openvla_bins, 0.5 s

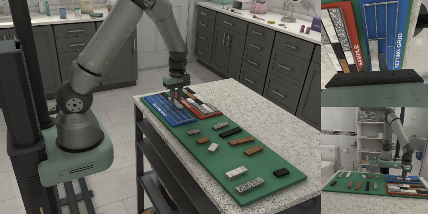R 67 -30 1275, -2 87 49, -89 20 -40, 22. Base. Camera 643, 2 -87 -49

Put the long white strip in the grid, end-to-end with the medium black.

128 134 132 128 128 128 0 128 128 128
